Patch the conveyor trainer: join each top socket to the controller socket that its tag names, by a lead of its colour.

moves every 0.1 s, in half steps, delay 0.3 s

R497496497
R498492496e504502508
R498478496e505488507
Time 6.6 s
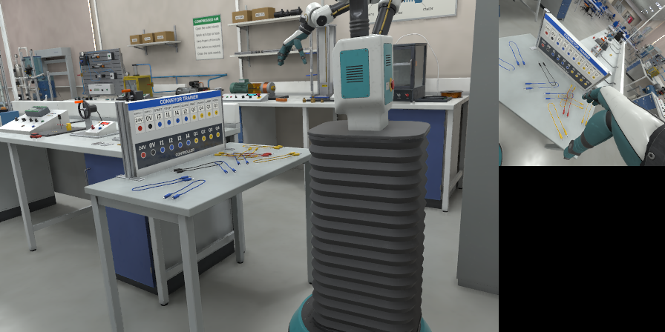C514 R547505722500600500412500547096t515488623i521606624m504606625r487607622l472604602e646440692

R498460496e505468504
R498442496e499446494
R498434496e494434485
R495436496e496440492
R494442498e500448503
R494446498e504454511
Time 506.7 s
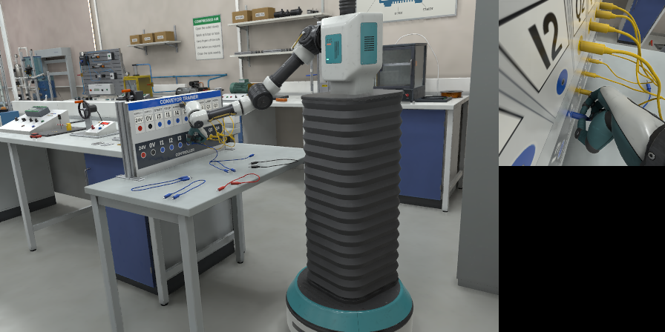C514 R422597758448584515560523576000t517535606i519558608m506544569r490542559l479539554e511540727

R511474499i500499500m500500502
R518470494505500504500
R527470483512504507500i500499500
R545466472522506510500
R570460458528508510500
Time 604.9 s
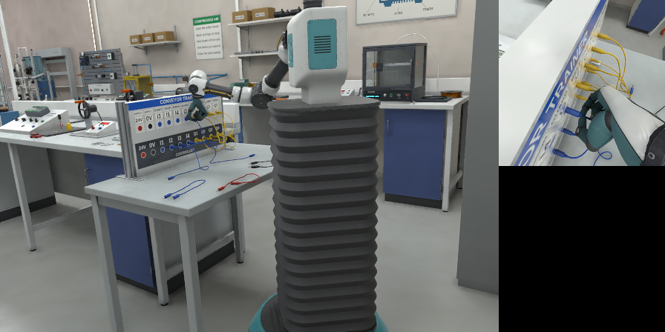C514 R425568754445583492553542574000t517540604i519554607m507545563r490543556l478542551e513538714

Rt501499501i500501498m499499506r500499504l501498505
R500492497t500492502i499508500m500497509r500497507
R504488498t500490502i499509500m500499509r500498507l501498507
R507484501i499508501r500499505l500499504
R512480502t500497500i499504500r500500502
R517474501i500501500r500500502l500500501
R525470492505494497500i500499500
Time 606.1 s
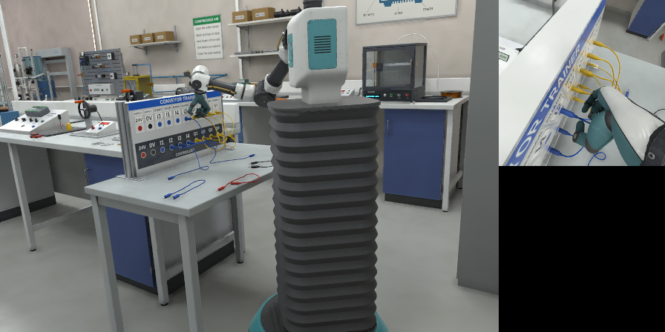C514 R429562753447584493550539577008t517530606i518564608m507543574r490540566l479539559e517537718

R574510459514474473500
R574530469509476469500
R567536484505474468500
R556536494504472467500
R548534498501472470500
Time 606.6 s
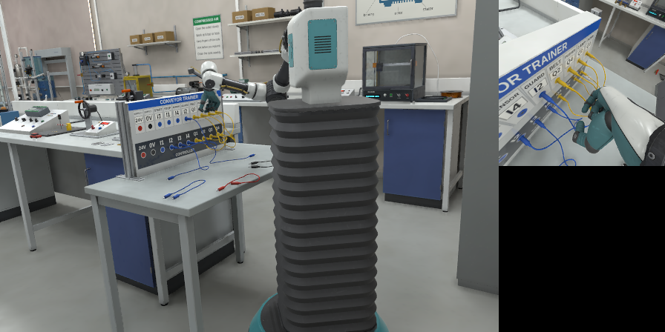C514 R444559743462592497536518591008t517530606i518564608m507543574r490540566l479539559e530537723

R542536495497474469500
R542536493494474469500
R544538490491474467500
R547536486488476467500
R548534485487476469500
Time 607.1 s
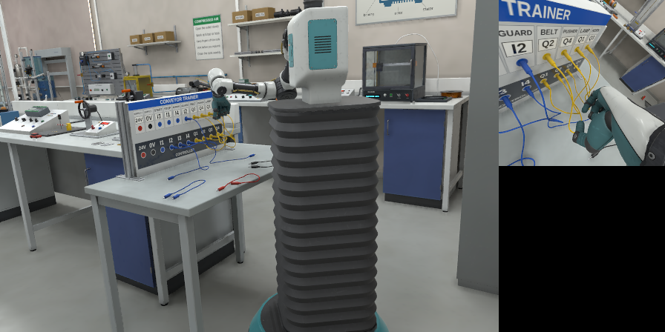C514 R459568742487599494519509598008t517530606i518564608m507543574r490540566l479539559e540533729

R551532485487478469500
R552530483487478469500
R553530481484478469500
R553530481482478468500
R555530483481480469500
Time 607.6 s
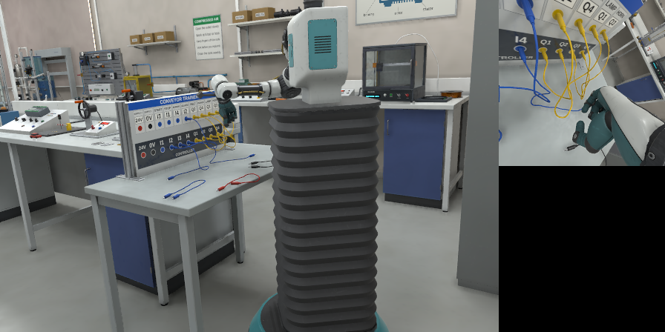C514 R470576739512598486504514599008t517530606i518564608m507543574r490540566l479539559e544530731

R558532482478480470500
R558532482477480471500
R561534482477482471500
R559534481476484473500
R558532482476486476500
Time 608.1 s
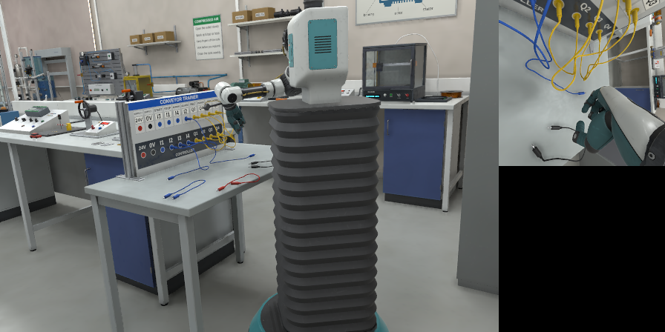C514 R485585735542588476491530595008t517530606i518564608m507543574r490540566l479539559e548527733

R548528485478490480500
R537520489483492486500
R521510494
R508502496497498497500
hold
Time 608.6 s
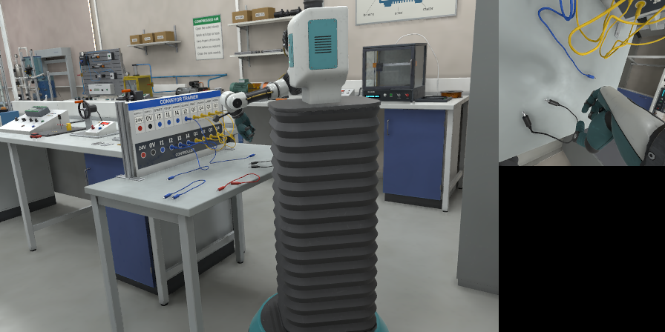C514 R500592731563571468488550586008t517530606i518564608m507543574r490540566l479539559e552526734

hold
hold
hold
hold
R498498499
hold
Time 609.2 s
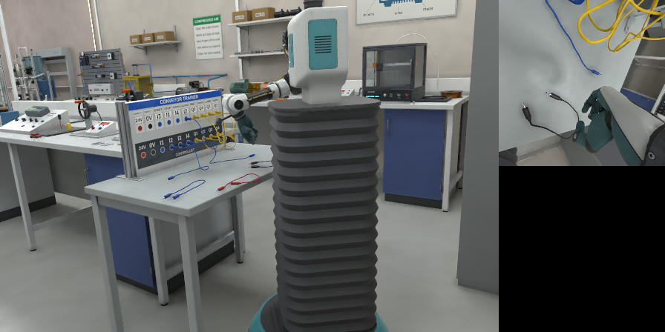C514 R503594730566567466488554583008t517530606i518564608m507543574r490540566l479539559e553526734

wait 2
B499499503
B496498513
B492495528
B488492543
B485489556
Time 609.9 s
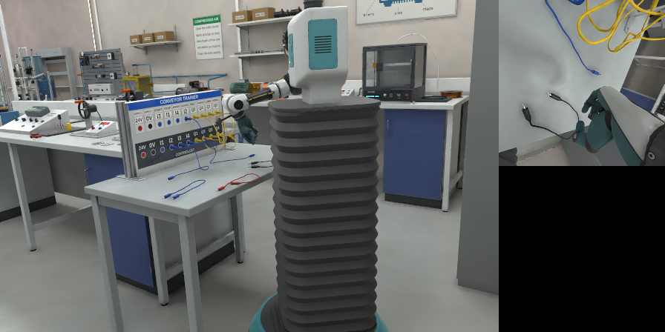C514 R503594730566567466487554583008t517530606i518564608m507543574r490540566l479539559e553526734

B482487565
B480485572
B479484575
B480485576
B481485573
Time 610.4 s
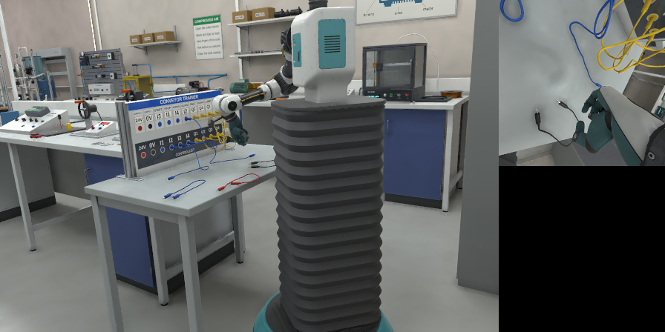C514 R491594726571567477474554580008t517530606i518564608m507543574r490540566l479539559e540526737

R498498496 B483487565
B484489557
B487492545
B491494531
B496497515
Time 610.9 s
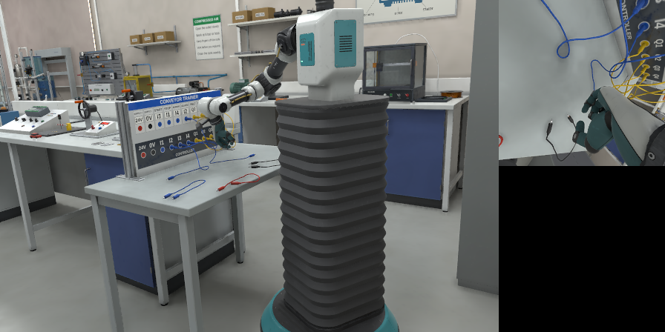C514 R474594715574567496454554571008t517530606i518564608m507543574r490540566l479539559e519526738

hold
hold
hold
hold
hold
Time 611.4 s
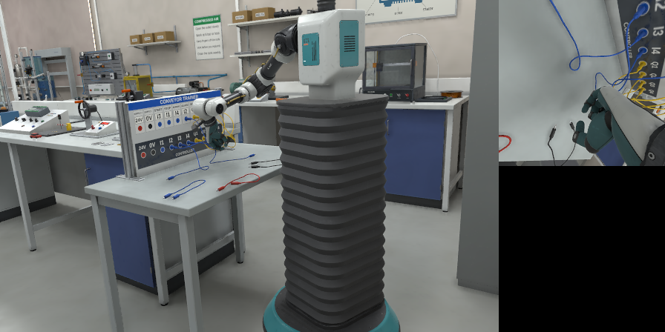C514 R469594709574567504448554566008t517530606i518564608m507543574r490540566l479539559e511527737

R503498503498494496500
R503498505495486493500
R505500509492476488500
R506500512488470486500
R507502513487466482500
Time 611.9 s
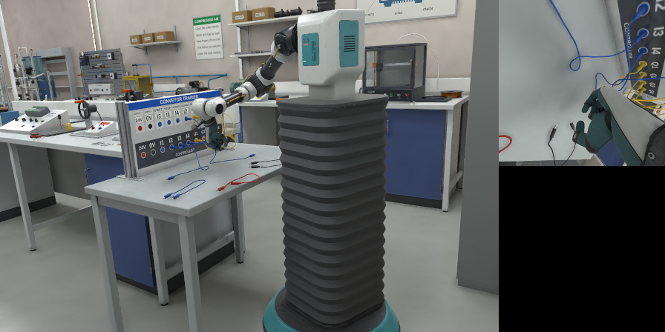C514 R469594709574567504447555565008t517530606i518564608m507543574r490540566l479539559e511527737

R509500515487464482500
R509502515487464482500
R509500515485464483500
R509502515485466483500
R510500516485464483500
